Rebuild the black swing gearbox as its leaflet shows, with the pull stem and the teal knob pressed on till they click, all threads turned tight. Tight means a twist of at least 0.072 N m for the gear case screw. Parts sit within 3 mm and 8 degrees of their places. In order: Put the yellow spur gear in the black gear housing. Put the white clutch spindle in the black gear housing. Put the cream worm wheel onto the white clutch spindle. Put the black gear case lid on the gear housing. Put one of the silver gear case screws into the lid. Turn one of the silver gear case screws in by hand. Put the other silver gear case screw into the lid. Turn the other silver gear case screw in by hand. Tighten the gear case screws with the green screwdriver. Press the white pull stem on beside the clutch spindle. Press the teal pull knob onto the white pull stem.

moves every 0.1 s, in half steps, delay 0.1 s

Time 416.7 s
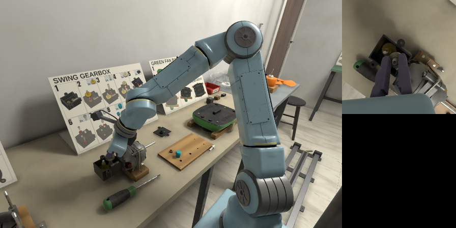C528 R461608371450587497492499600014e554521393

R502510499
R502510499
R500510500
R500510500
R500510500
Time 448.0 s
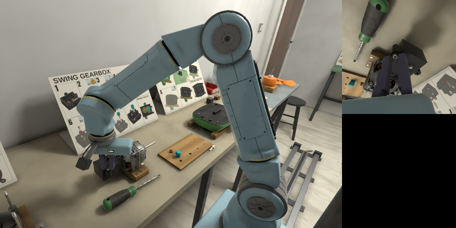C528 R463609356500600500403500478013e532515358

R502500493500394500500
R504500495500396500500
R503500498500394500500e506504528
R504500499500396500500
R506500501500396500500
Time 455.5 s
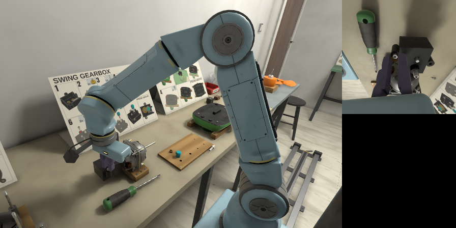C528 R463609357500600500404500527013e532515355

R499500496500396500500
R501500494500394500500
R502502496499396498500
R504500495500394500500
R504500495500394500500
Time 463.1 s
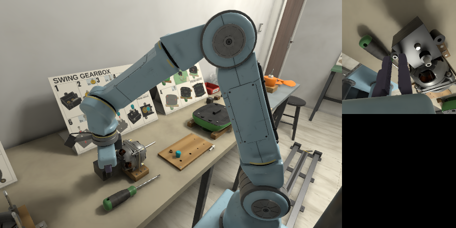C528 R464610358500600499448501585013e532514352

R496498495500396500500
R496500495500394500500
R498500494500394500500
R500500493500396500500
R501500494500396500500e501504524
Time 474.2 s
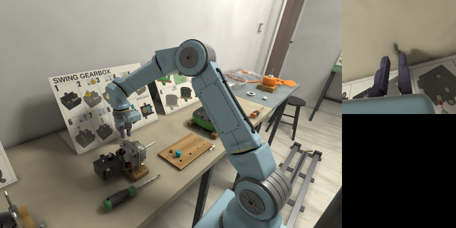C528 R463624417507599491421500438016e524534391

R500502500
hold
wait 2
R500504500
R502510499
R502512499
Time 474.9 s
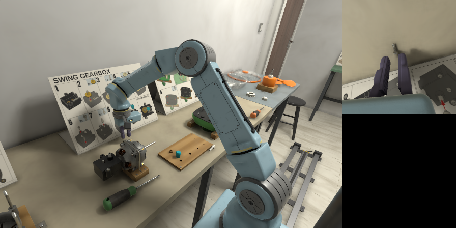C528 R463625417507599491421500439016e524534392

R502510499
R502510499
R500510500
R500510500
R502512499
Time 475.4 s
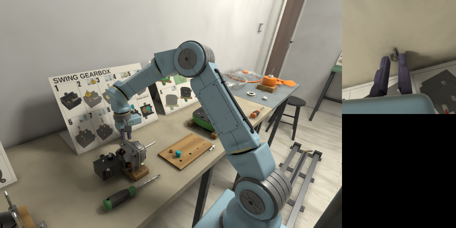C528 R464627417507599491421500439016e523535392

R502512499
R500510500
R500506500
R500500500
hold
hold
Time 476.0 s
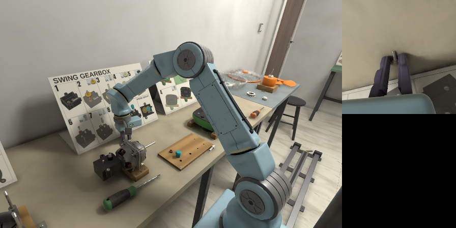C528 R464630417507599491421500439016e523535393

hold
hold
hold
R500500500500500500484
hold
R501500502
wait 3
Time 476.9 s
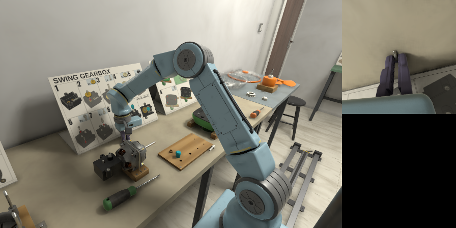C528 R464630417507599491421500439008e523535393

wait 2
R500498500
R500486500
R499470498501504502500
R497450492512518509500
R492434486524532515500
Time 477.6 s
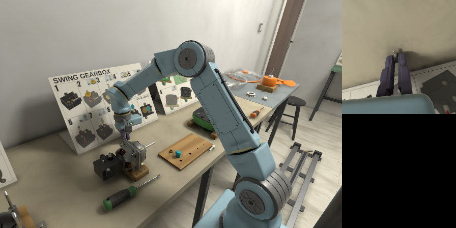C528 R464625417505600493419500442008e525531389

R490436480535542517500
R489450478539548516500
R488462474538550511500
R490466470539550509500
R489470466541548505500
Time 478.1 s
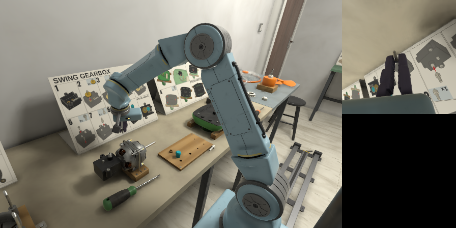C528 R461611410495596526402500481008e527520366

R491474464542548499500
R490478463542550496500
R489480456545552494500e446522438
R492484452546554488500
R493488450544556482500
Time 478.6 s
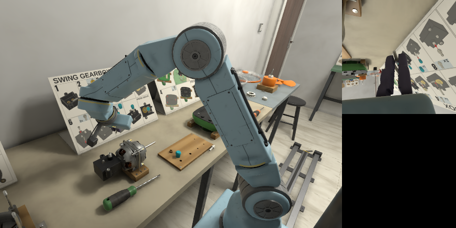C528 R459604399517578560404500528008e515523347

R494490448542556476500
R494492445539556471500e406588420
R494496442537556470500e404608407
R491502437532552469500e412622408
R489508438525546469500e426626423
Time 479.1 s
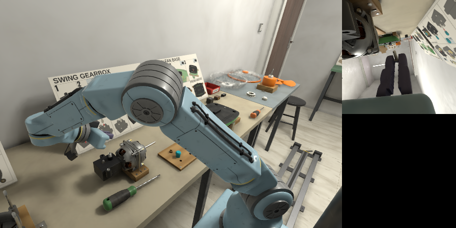C528 R458602384565545562431500572008e492548325

R488518444516532478500e447604445
R490526460508518487500
R497520480
hold
hold
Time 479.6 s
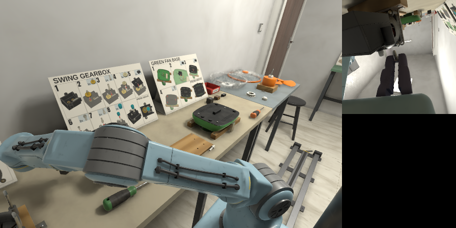C528 R456606373581529551447500585008e484563317

hold
hold
hold
R499504498502500503500
R498508497506500508500
R500510497
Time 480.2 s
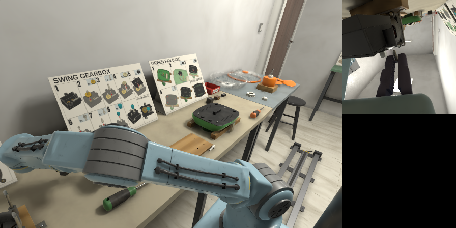C528 R456606373581529551447499585008e484563317

R500512500502500503500
R500512500
R500512500
R500510500
R500510500
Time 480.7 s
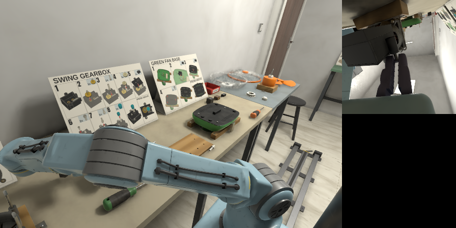C528 R455609373580531551447496585008e484564317

R500510500
R500500500
hold
hold
hold
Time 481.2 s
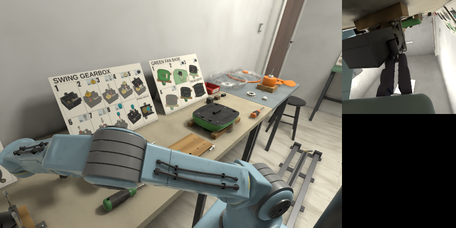C528 R455610373580530551447496585008e484564317

hold
hold
R500500500500500500510
R500500500500500500506
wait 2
R499500498
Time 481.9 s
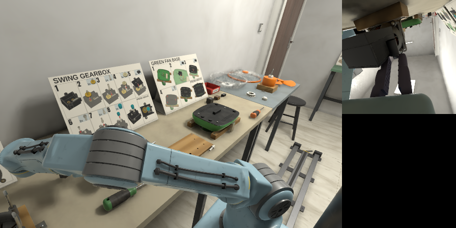C528 R455610373580530551447496585014e484564317

R493490498
R489478496498498501500
R489468498496480505500
R491466504492460509500
R491470504488446511500
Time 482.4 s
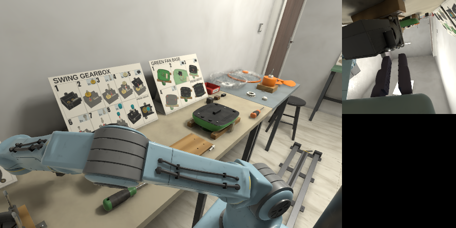C528 R454606373576532556442496581014e485561316

R489476506487438512500
R488482504486436511500
R487484502482432509500
R486486501480432507500
R487484500479430505500
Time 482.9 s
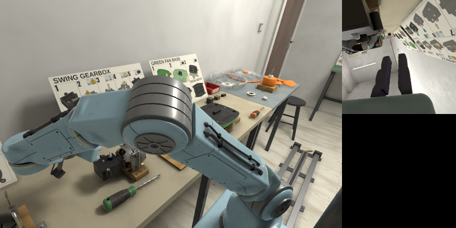C528 R451599374532547582408497538014e504537314

R488484497481430501500
R488486494482432499500
R491486494479432495500
R492484493481434494500
R492484493481432491500
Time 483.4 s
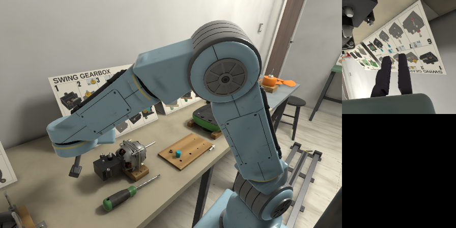C528 R447594374474564572405497468014e529516327

R495484494483434490500
R499486496486444491500
R499488496490452490500
R499490496493458490500
R500492497494462492500
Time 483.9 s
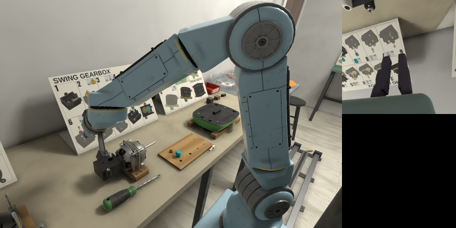C528 R446591372449574544433498426014e540510337

R502494499494464492500
R504492499494466492500
R504492499496468491500
R505498496497466490500
R506502498498464491500
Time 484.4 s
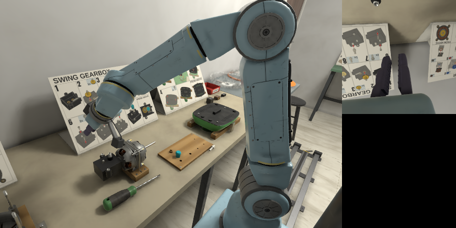C528 R447589371445580522461498408014e545509347

R509504498498464491500
R509506498497462490500
R509510498498456487500
R509512498499450486500
R510514497501444484500
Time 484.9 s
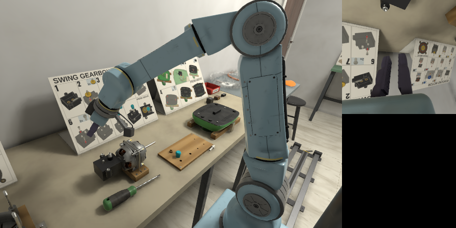C528 R449590370450587498501498400014e546510359

R512516499505438484500
R513518500507432482500
R513520500508432484500
R511520502511430484500
R511518502514432485500
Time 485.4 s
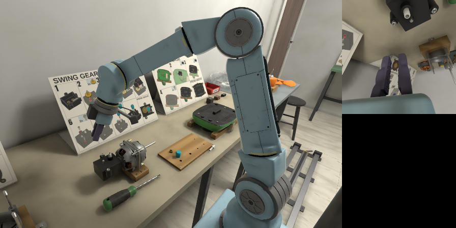C528 R452594370469593480553499415014e541514369

R511520502515432486500
R510518503514434489500
R508518504516436491500
R507518502518438494500
R507518502516442495500
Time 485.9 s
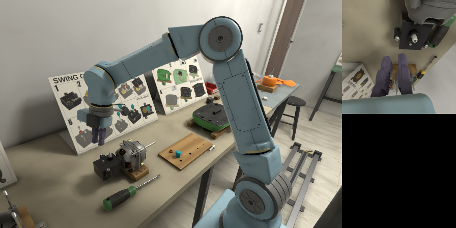C528 R455600371495599484595500470014e533520375

R506516505515446496500
R504518505513450500500
R504520502513454500500
R504522505511462502500
R502524503508472501500
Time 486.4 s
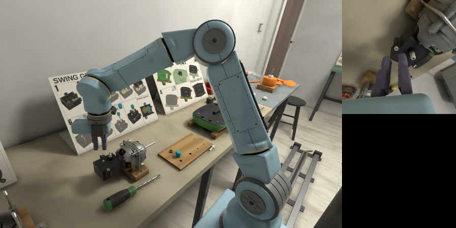C528 R457605372501600497598500518014e531521376

R501522502506482501500
hold
hold
hold
R500508500
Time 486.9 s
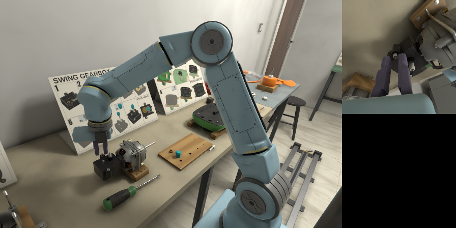C528 R457609372500600500596500529014e530522377

R499514498
R499510498
hold
hold
R500500500500500503486
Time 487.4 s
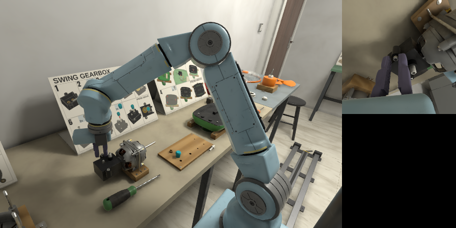C528 R457611372500600500596500529014e529523377

hold
R498500501500500500500
R500502500500508497500
R500502500500544500500
R502502499500584500500
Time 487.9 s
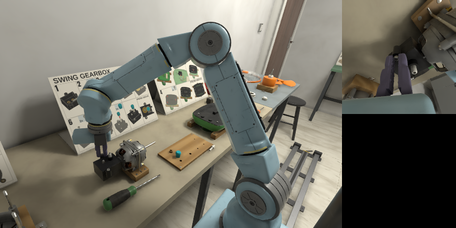C528 R456611372499600500599501515008e529522376

R500502497500602500500
R500502497500606500500
R499502498499606498500
R500502500499606498500
R500502500500606500500
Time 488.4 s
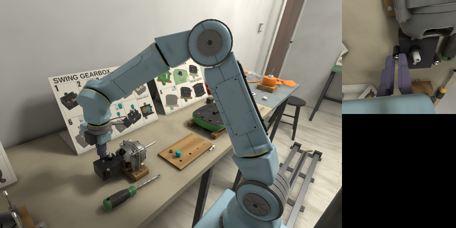C528 R456611371499600499566500425008e527520368

R500502500502606499500
R498502501500606497500
R498502501499610498500
R498500501499612498500
R498500501499614498500
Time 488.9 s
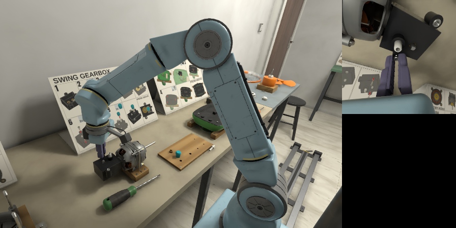C528 R455611371499600500480500402008e526519362

R500500503499612498500
R500500503499612498500
R500500503500610500500
R501500504500610500500
R501500504499610498500
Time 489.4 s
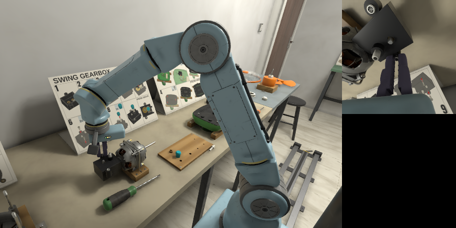C528 R454611372499600500402499481008e523519354

R501500504497610500500
R501500504498614501500
R502500503500612500500
R502500503500608500500
R502500503500608500500
